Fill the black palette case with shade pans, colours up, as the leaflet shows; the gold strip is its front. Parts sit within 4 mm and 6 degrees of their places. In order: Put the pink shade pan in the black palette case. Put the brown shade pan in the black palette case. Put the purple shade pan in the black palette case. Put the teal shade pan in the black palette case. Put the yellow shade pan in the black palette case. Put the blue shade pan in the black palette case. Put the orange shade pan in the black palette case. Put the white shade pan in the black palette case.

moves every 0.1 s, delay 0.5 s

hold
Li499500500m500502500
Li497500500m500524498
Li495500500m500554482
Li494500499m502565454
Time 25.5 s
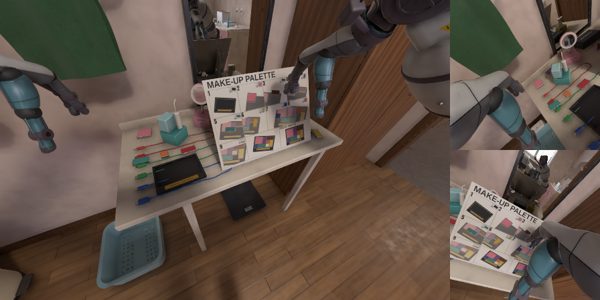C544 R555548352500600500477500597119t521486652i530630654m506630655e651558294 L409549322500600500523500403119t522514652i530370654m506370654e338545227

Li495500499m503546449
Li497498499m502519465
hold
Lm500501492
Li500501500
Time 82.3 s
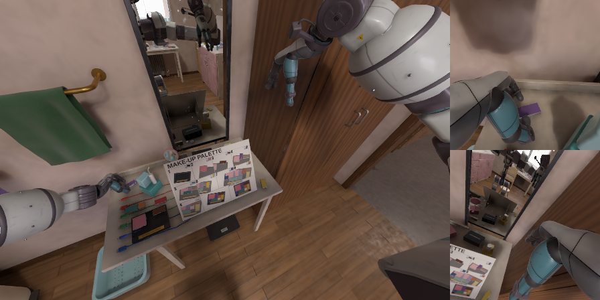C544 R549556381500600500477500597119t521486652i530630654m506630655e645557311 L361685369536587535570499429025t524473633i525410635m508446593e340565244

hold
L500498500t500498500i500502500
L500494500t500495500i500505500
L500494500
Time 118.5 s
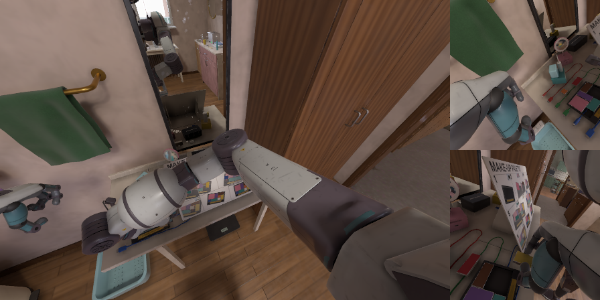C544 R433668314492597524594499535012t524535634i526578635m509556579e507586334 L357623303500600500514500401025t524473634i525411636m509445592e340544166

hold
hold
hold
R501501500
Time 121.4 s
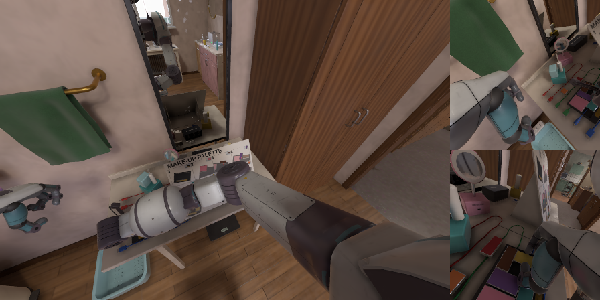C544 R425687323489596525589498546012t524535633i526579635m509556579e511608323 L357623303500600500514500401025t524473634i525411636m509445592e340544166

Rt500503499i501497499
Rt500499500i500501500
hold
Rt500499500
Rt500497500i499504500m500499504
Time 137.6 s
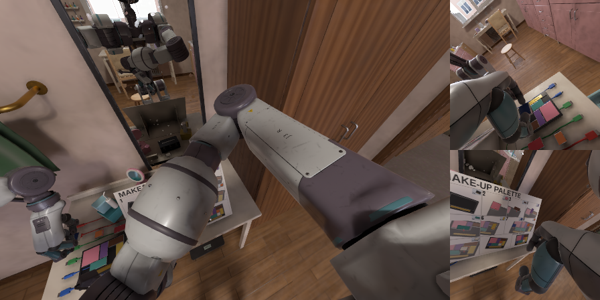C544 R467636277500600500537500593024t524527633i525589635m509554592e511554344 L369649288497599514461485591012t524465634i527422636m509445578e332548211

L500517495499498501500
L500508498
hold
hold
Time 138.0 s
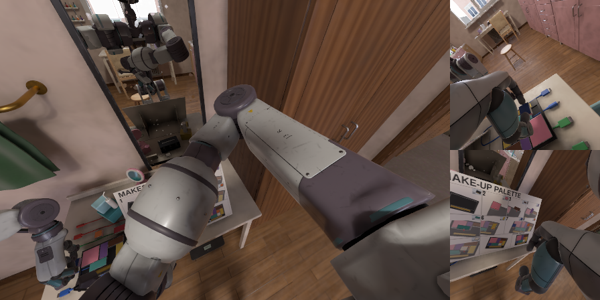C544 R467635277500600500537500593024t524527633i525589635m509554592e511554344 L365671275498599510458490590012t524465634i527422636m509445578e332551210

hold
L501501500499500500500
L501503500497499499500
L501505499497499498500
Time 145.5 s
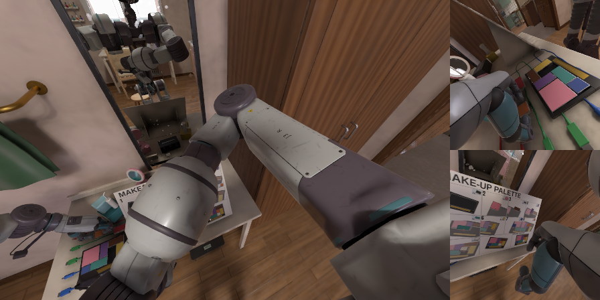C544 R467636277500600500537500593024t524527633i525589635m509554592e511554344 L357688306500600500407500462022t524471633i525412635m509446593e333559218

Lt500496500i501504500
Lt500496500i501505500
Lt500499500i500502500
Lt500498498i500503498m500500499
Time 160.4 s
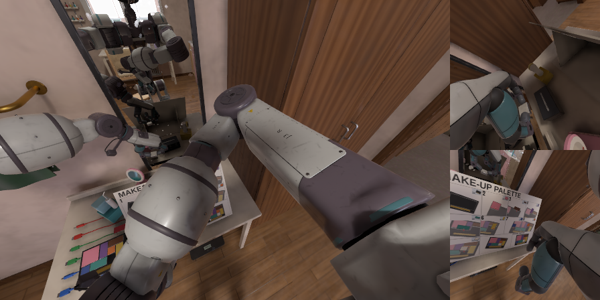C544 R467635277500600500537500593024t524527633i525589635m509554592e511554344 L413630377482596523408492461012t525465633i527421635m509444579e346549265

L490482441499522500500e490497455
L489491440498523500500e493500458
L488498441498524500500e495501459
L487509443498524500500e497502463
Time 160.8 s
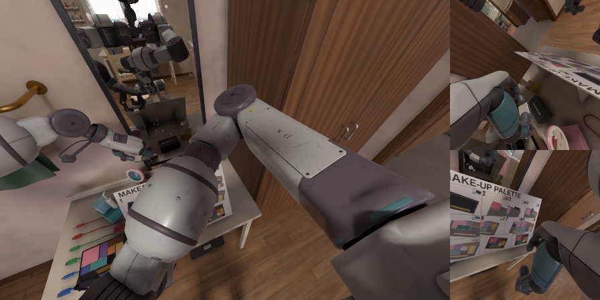C544 R467635277500600500537500593024t524527633i525589635m509554592e511554344 L409615355486594530402491484012t525465633i527421635m509444579e337544245

L487520446497523500500
L486530452497521500500
L484536457498519500500
L483543460498517500500
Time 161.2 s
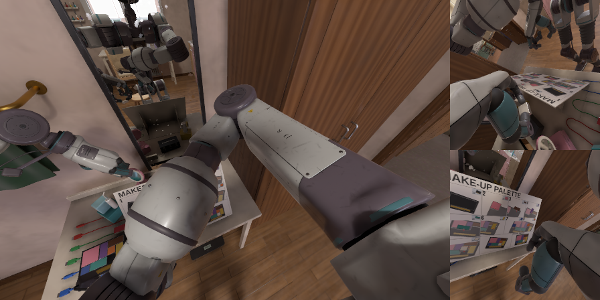C544 R467635277500600500537500593024t524527633i525589635m509554592e511554344 L405609330496594533402490515012t525465633i527421635m509444579e333543224

L483547463498516500500
L483550467498515500500
L484553471499514500500
L484555474499513500500
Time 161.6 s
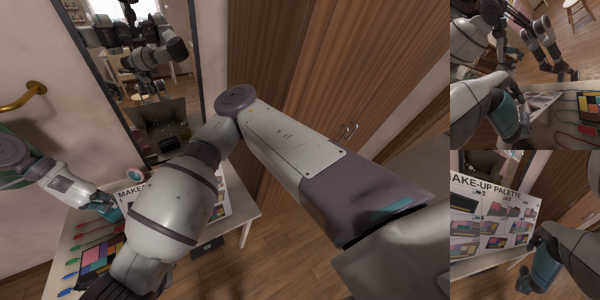C544 R467635277500600500537500593024t524527633i525589635m509554592e511554344 L400618309506595532411490545012t525465633i527421635m509444579e332544209

L484557476499513501500
L486557480499512501500e500509514
L487557483499511500500e500510518
L490550489500510500500e501512521
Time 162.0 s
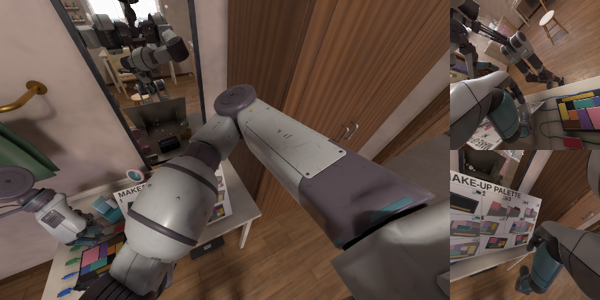C544 R467635277500600500537500593024t524527633i525589635m509554592e511554344 L394638294514595528424492564012t525465633i527421635m509444579e332547201

L494542493500509501500
L497528500500506501500
L499518502500504501500
L500509502
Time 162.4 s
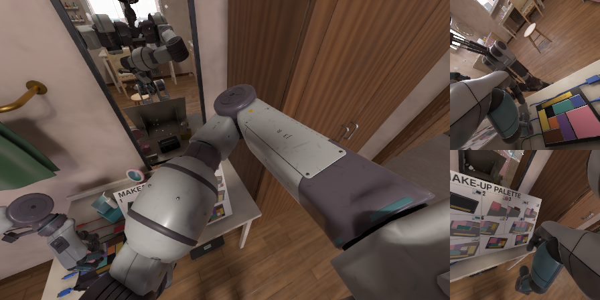C544 R467635277500600500537500593024t524527633i525589635m509554592e511554344 L388662284519595524437493577012t525465633i527421635m509444579e332551204

hold
hold
hold
L501501500
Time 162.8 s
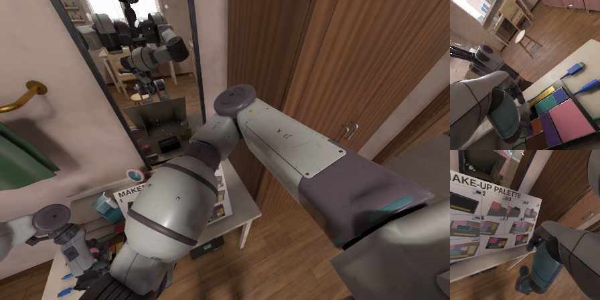C544 R467636277500600500537500593024t524527633i525589635m509554592e511554344 L385678282522595522446493584012t525465633i527421635m509444579e333556212

L502503501499499500500
L502504501499498500500
L502505501
L501506500
L500506500
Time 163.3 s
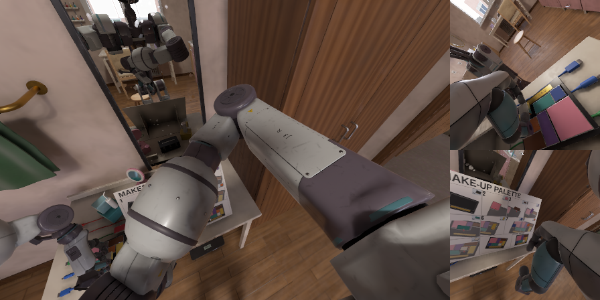C544 R467635277500600500537500593024t524527633i525589635m509554592e511554344 L385679282522595522447493585012t525465633i527421635m509444579e333557214

L497504500
L496501501
L495500501
L495501501
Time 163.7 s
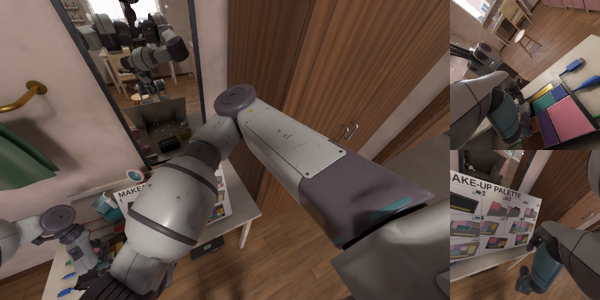C544 R467636277500600500537500593024t524527633i525589635m509554592e511554344 L386681283521595521446493584012t525465633i527421635m509444579e333558215

L497503501
L499505501
L499505500
L499504500
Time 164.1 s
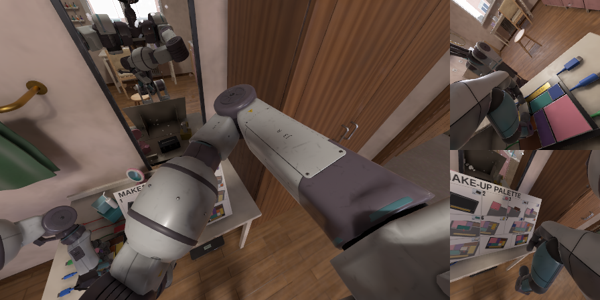C544 R467635277500600500537500593024t524527633i525589635m509554592e511554344 L385683283521595521446493584012t525465633i527421635m509444579e333558216

hold
hold
L499500500
hold
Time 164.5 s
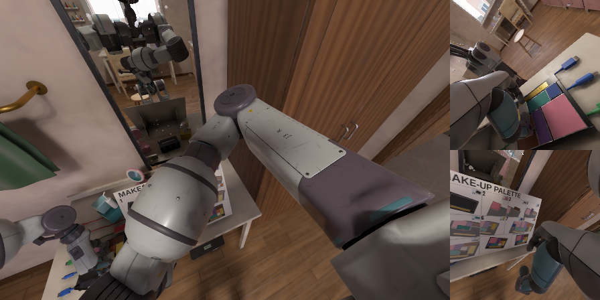C544 R467636277500600500537500593024t524527633i525589635m509554592e511554344 L384684283521595521446493584012t524465633i526421636m509444579e333559216

hold
hold
hold
hold
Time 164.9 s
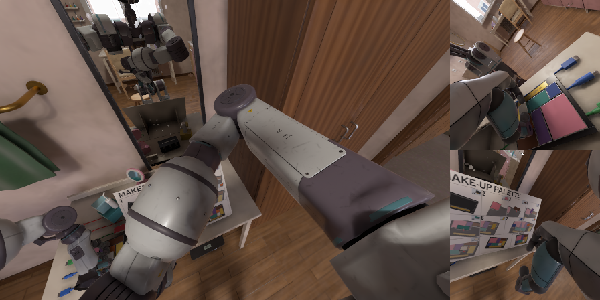C544 R467636277500600500537500593024t524527633i525589635m509554592e511554344 L384684283521595521446493584011t524465633i526421636m509444579e333559216

L499499500
L500497500
L504495499
L507494498499499499500
L506496498
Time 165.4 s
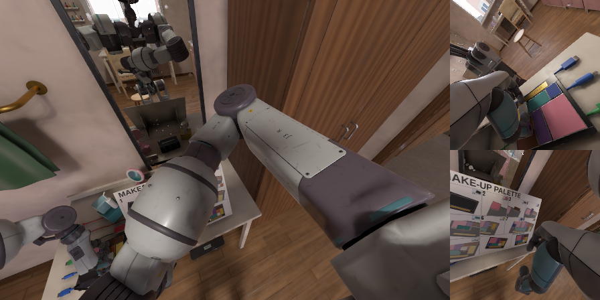C544 R467635277500600500537500593024t524527633i525589635m509554592e511554344 L384684283521595521446493584011t524465633i526421636m509444579e333559216

hold
L500500500
hold
Lt502491497
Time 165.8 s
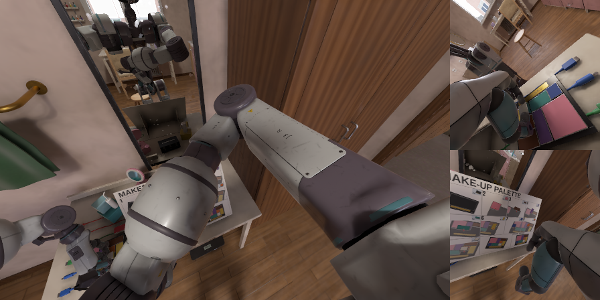C544 R467635277500600500537500593024t524527633i525589635m509554592e511554344 L385683283521595521446493584012t524465633i527421636m509444579e333558215

L499501500501502502500
L497502501501503504500
L497502501501503504500
L498502500
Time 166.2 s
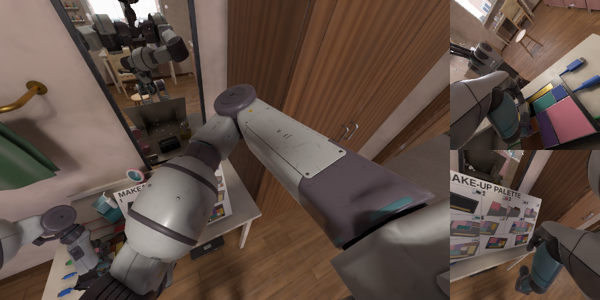C544 R467635277500600500537500593024t524527633i525589635m509554592e511554344 L386682283522595521445494583012t524465633i527421636m509444579e333558215

L499502500500501501500
hold
L500500500
hold
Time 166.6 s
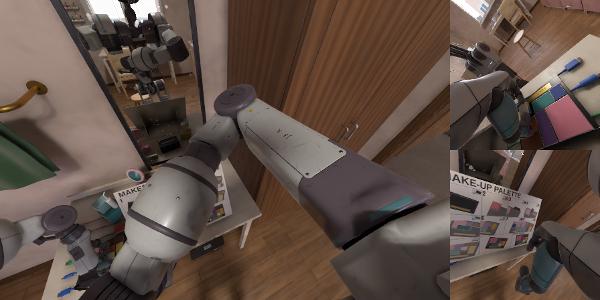C544 R467635277500600500537500593024t524527633i525589635m509554592e511554344 L385682283520596521447492584012t525465634i527422636m509444579e333558215

hold
L500501500501500501500
L500503500502500501500
L501504500502500501500
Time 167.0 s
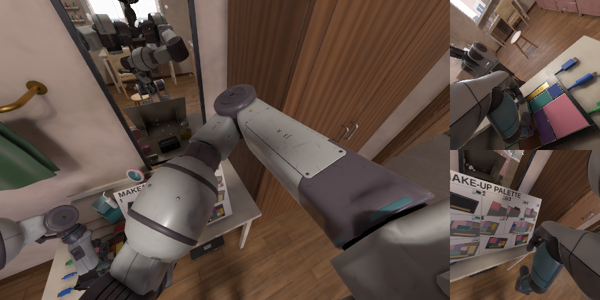C544 R467635277500600500537500593024t524527633i525589635m509554592e511554344 L385683283518596521449491585012t525465634i527422636m509444579e333558216

L501503500502500501500
L500502500
L500502500
L500502500
hold
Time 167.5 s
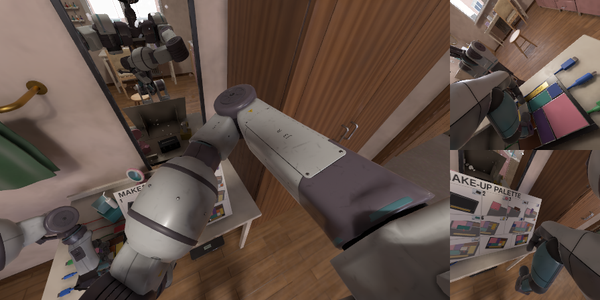C544 R467636277500600500537500593024t524527633i525589635m509554592e511554344 L385683283517596523449489585012t525465634i527422636m509444579e333558216

hold
hold
hold
hold
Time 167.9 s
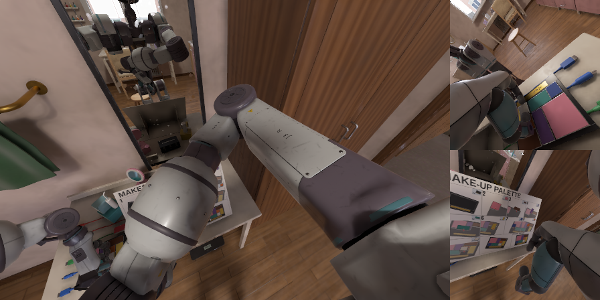C544 R467635277500600500537500593024t524527633i525589635m509554592e511554344 L385684283516596524449487585012t525465634i527422636m509444579e333559215

Lt500495498i500505497
Lt500500499i500500501
Lt500501500i500499500
hold
Lt500502500i500499499
Lt500503500i500495500m500501506
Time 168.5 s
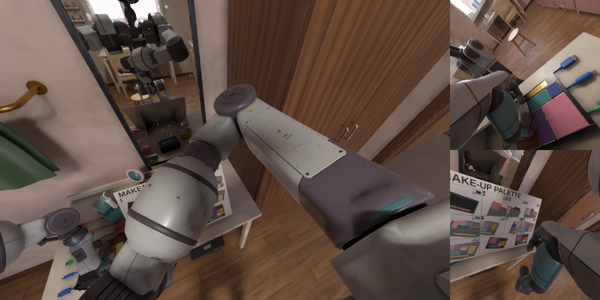C544 R467635277500600500537500593024t524527633i525589635m509554592e511554344 L385685283516596524449487585012t525465634i527422635m509444579e333559215

Lt499501500i499496500m500500507
Lm500500507
L500499500t499499500m500500507
Lm500501506
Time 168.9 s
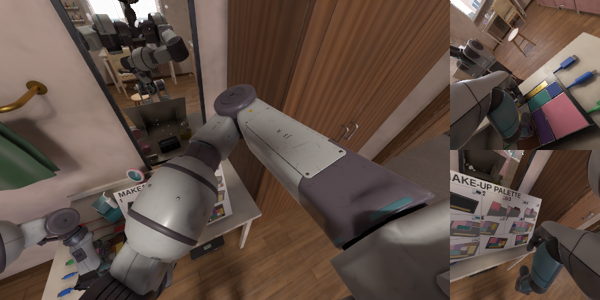C544 R467635277500600500537500593024t524527633i525589635m509554592e511554344 L385685283516596524449487585013t525466634i526421635m509444579e333559215

Lm500501505
hold
Lm500500501
hold
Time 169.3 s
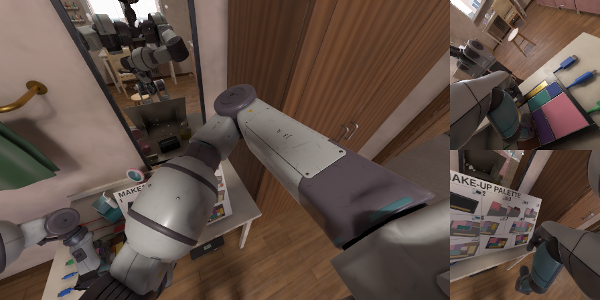C544 R467636277500600500537500593024t524527633i525589635m509554592e511554344 L385685283516596524449487585016t525468634i526417635m509445586e333559215

hold
L500494500t500503500i500496500
L500486501t500506501i499493500
L499476504499500501500t500505500
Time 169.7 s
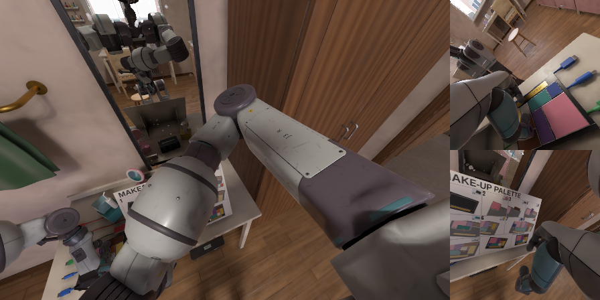C544 R467636277500600500537500593024t524527633i525589635m509554592e511554344 L385684283516596524449487585015t524467634i526417635m509446593e333559215

L498469507497500501500
L498463518494500503500
L496461530492499506500e501494526
L494462538489499507500
L494465540488500507500
L495471534489500507500
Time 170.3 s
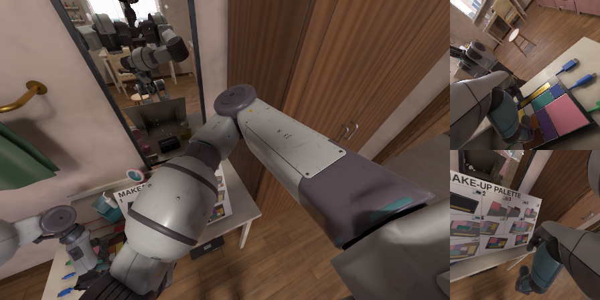C544 R467635277500600500537500593024t524527633i525589635m509554592e511554344 L385679284516596524449487585023t524472634i525411635m509446593e333557213

L496477527492499506500
L497484518494499504500
L498490512496500503500
L499495506
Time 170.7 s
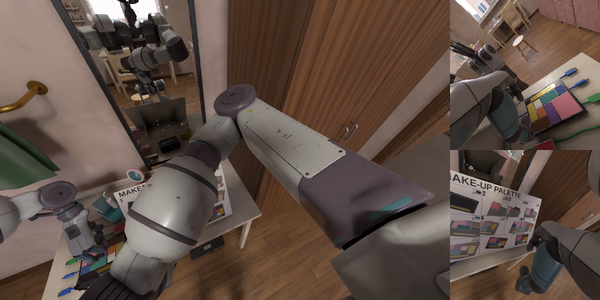C544 R467636277500600501537500593024t524527633i525589635m509554592e511554344 L382663294509599514449492586024t524473634i525410635m509446593e333554221

L500499502
hold
hold
hold
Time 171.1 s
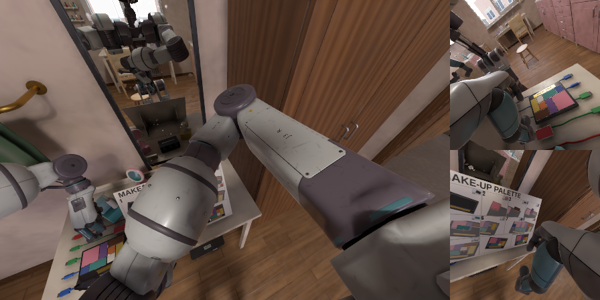C544 R467636277500600500537500593024t524527633i525589635m509554592e511554344 L380652304501600502448499586024t524473634i525410635m509446593e335554235

hold
hold
hold
hold
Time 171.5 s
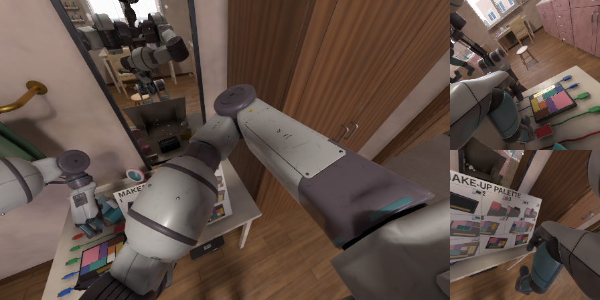C544 R467636277500600500537500593024t524527633i525589635m509554592e511554344 L380651306500600500449500586024t524473634i525410635m509446593e336554237

hold
hold
hold
hold
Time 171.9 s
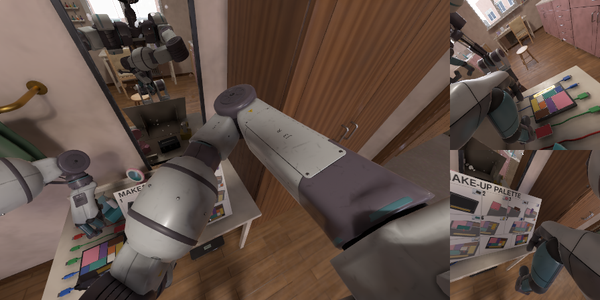C544 R467636277500600500537500593024t524527633i525589635m509554592e511554344 L380651306500600500449500586024t524473634i525410635m509446593e336554237

hold
hold
hold
hold
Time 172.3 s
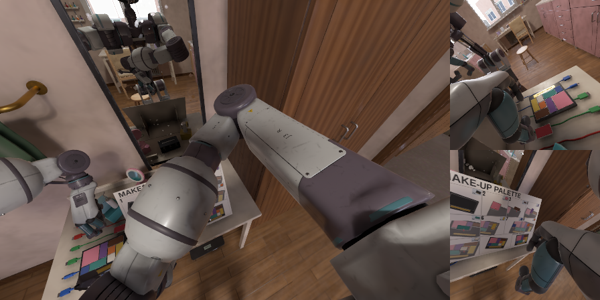C544 R467636277500600500537500593024t524527633i525589635m509554592e511554344 L380651306500600500449500586024t524473634i525410635m509446593e336554237

done
